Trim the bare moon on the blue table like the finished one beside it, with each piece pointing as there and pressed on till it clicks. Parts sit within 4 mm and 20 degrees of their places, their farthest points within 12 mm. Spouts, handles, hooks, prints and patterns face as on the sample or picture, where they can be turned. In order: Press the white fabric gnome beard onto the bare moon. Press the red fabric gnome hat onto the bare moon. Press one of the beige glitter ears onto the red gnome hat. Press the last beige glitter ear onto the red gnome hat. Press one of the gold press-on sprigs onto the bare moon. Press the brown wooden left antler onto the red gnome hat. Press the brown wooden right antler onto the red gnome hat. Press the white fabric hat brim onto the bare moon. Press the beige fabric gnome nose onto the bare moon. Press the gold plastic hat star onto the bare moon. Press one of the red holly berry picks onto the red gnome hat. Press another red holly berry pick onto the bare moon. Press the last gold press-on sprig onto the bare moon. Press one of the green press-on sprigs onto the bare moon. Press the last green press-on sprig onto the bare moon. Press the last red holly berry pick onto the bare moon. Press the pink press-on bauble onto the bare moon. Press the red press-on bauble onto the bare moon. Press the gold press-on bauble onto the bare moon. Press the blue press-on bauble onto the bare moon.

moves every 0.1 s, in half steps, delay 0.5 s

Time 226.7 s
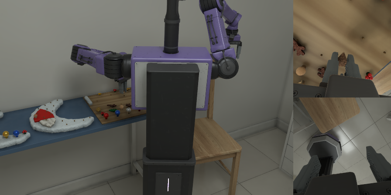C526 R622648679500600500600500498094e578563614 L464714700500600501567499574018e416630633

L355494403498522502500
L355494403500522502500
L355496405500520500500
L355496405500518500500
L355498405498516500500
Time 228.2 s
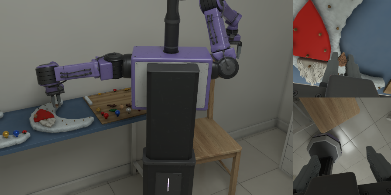C526 R622648679500600500600500498094e578562615 L377712644500600501589499546018e401631567

hold
L500512500
L500522500500500502500
L500528500
L500526500
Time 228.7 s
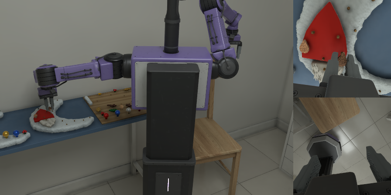C526 R622648679500600500600500498094e578562615 L372713641500600500589500545018e401631567

L502522500
L502518500
L500512500
hold
hold
hold
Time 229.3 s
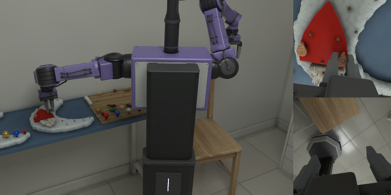C526 R622648679500600500600500498094e578562615 L372717641500600500589500545018e401631569

hold
L500500500500500500510
L500500500500500500509
hold
hold
L502496500
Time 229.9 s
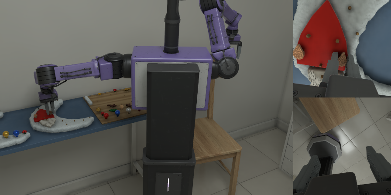C526 R622648679500600500600500498094e578562615 L372719641499600500589500545018e401631569

L500482500
L500470500
L500472500
L500482500
hold
hold
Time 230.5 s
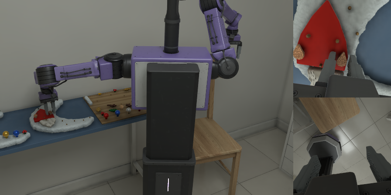C526 R622648679500600500600500498094e578562615 L373719641499600500589500545027e401631569

hold
L500500500500500500473
hold
hold
hold
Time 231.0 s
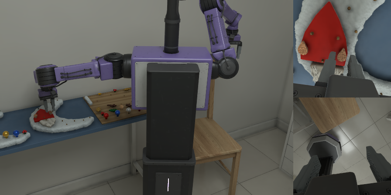C526 R622648679500600500600500498094e578562615 L372715641500600500589500545027e401631568

L502500500
L502506498
L505514497500500498500
L503522494
L503524496
L500524498
L500526498
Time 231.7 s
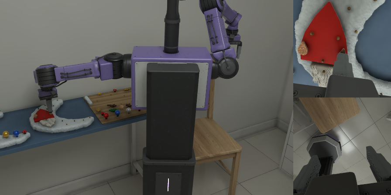C526 R622648679500600500600500498094e578562615 L372715641499600500589500545000e401631568

L500528498
hold
hold
L500526498498500498500
hold
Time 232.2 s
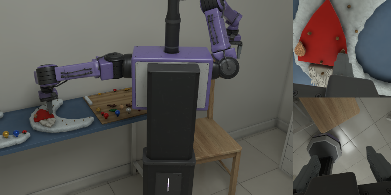C526 R622648679500600500600500498094e578562615 L373717641500600501589500545000e401631568

hold
L500514498
L500504498
L500500498
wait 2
L500496500
L500478500
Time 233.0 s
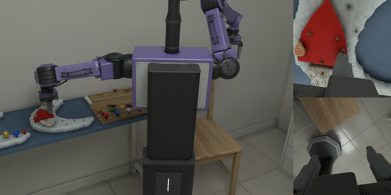C526 R622649679500600500600500498094e578562615 L373717641500600500589500545000e401631568

L505458505500498500500
L532448531498488500500
L565452563496476497500
L595468594494464497500
L609484608493454495540
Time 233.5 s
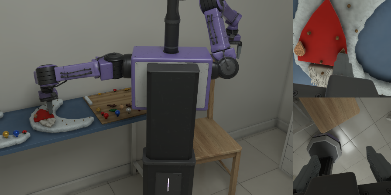C526 R622648679500600500600500498094e578562615 L373716641500600500589500545000e401631568

L616496613493446493500
L616500613493440493500
L618502613493434491500
L618502615495430491500
L620506616496426489500
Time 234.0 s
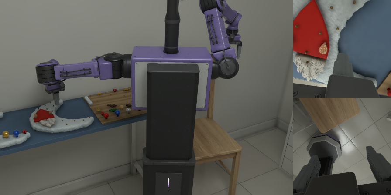C526 R622648679500600500600500498094e578562615 L386708653502600498580500560006e399629576

L619506618498426490500
L619508618498424488500
L617508617500424488500e538506605
L617510617500424488500e545508602
L617512617502426488500e552512597
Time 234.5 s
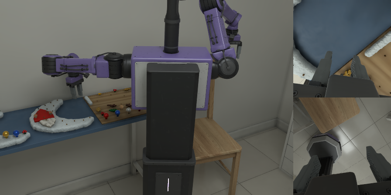C526 R622648679500600500600500498094e578562615 L410709677510599495544500590040e400628600

L617514619504430488500e560514598
L617514619506434489500
L615516619505438491500
L613516619505444493500
L609520618505452493500
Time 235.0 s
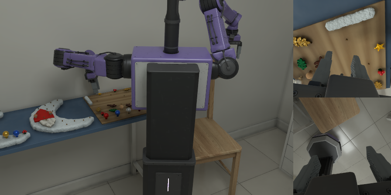C526 R622648679500600500600500498094e578563614 L435711701519598501492500600040e408629623

L604524611507462495500e611532582
L585526592507474497500
L563526566
L533518537
hold
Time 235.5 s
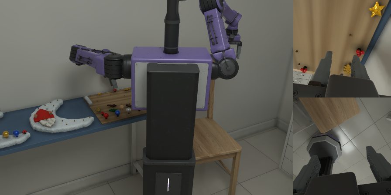C526 R622648679500600500600500498094e578563614 L460714726523597512451501587040e426632643

L499502506502500500500
hold
hold
hold
L500514500498498502500
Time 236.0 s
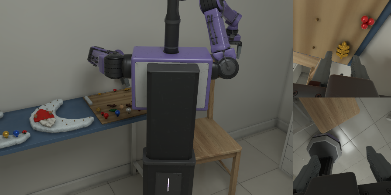C526 R622648679500600500600500498094e578563614 L473719739522596517441500581040e442638652

L500528498
L500542498498498502500
L498544498
L500538500
L498526500
L500514500
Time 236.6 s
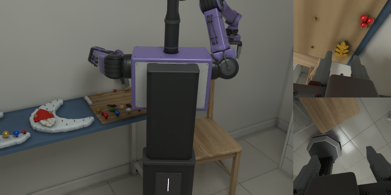C526 R622648679500600500600500498094e578563614 L472720739522596517441500581040e443639653

hold
hold
hold
L500500500500500500460
hold
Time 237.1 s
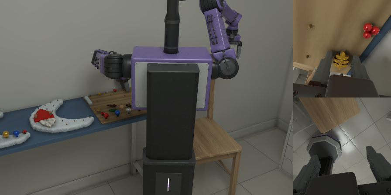C526 R622648679500600500600500498094e578563614 L472727739521596516440500580040e447643653

hold
hold
hold
hold
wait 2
L500476500
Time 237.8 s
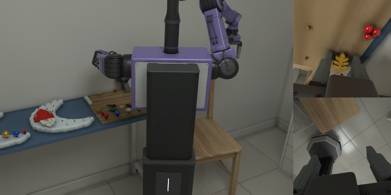C526 R622648679500600500600500498094e578563614 L472728739521596516440500580029e447643653

L495454493500502500500
L472440461500516500500e421456474
L445444423500532500500e385458448
L414456391498550500500
L395466379498562500500
L383476377498572500500
L379482378498580500500
L377486380498588500500e425500411
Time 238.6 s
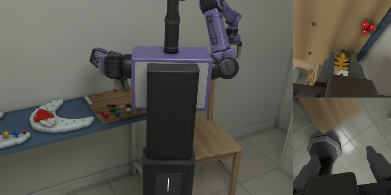C526 R622649679500600500600500498094e578563614 L470721736522596515444499583029e437637650

L375488381498594500500
L370490383498596500500
L366492384498598500500
L364494386498598500500
L361496389498596502500
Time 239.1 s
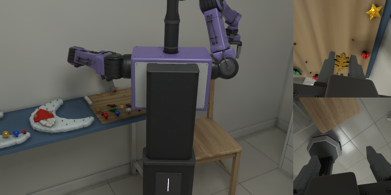C526 R622648679500600500600500498094e578563614 L448715712526596505487499599029e414632631

L361498391498594502500
L358498395498590502500
L356500397498584500500
L354502400498576500500
L355506407498564502500
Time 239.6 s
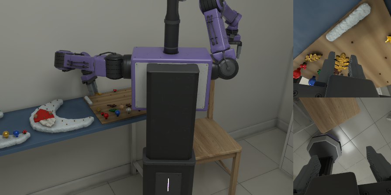C526 R622648679500600500600500498094e578563614 L421713689523597487553499585029e404631615

L361508416498554502500
L382514437500534502500
L409518458500518502500
L446514480
L475508492
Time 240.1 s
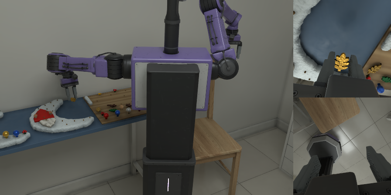C526 R622648679500600500600500498094e578563614 L391713668511596476592499540029e400630602

hold
hold
hold
L500510500
L500522502
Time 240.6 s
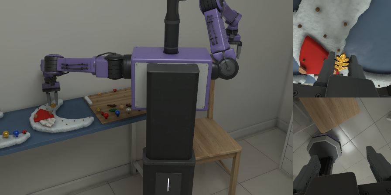C526 R622648679500600500600500498094e578563614 L371716657506596474598500521029e400631600

L500528502498500498500
L500526502
L500522500
L500518500
hold
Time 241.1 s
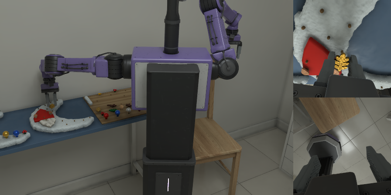C526 R622648679500600500600500498094e578563614 L371717657505596474598500521029e400631601

hold
hold
L500500500
hold
hold
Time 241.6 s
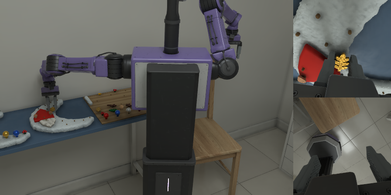C526 R622648679500600500600500498094e578563614 L371722657506596473598499521029e401632604

L500510500
L500520500
L500520500
hold
L500518500502500500500
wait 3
L500508500
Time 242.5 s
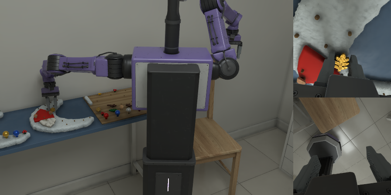C526 R622648679500600500600500498094e578563614 L371722657506596473598500521029e401633606

L500502500
L500500500
L500500500500500500510
L500500500500500500509
hold
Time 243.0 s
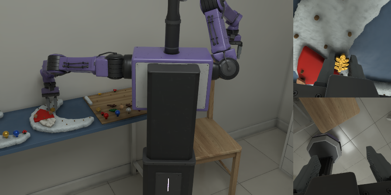C526 R622649679500600500600500498094e578563614 L371723657505596474598500521029e401633605

hold
L500496500
L500476500
L508456501
L545444511502494500500
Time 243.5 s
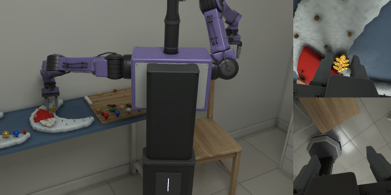C526 R622648679500600500600500498094e578563614 L371723657505596474598500521038e401632604

L590448520504490501500
L631462530508484501500
L650476535510480502504
L660488537512476502500
L662496539512472504500
L664500538512470504500
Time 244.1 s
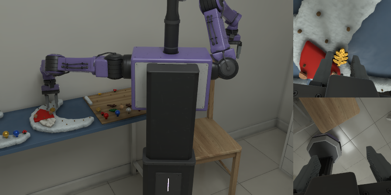C526 R622648679500600500600500498094e578563614 L374716658506596474598500522038e400630599

L664502540514470504500
L664504538514470504500
L664506538513470506500
L662508537513470506500e518506568
L662508539511470506500e524508583
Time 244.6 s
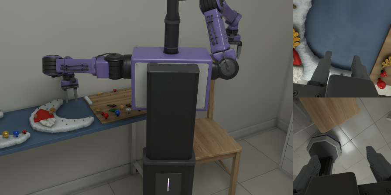C526 R622648679500600500600500498094e578563614 L405712665506598483593501537042e399630596

L662512537511472506500
L660514537509476505500
L656518536509480505500
L649520533507482505500e564510609
L623522527
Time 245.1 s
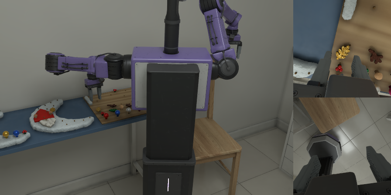C526 R622648679500600500600500498094e578563614 L438713673504600493583501556042e402630608

L592524520
L551518512
hold
L506504501
hold
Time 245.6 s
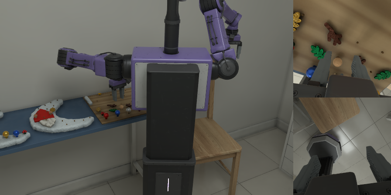C526 R622648679500600500600500498094e578563614 L470716681500600500573500569042e413632631

hold
L500500500
L500506500
L498520500
L498534500500498500500
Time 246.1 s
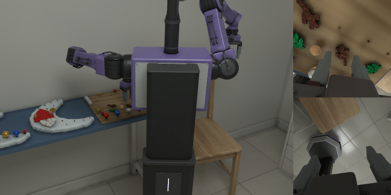C526 R622648679500600500600500498094e578563614 L480719682500600500572500570042e418633636

L500544500
L500540500
L500532500
L500520500
hold
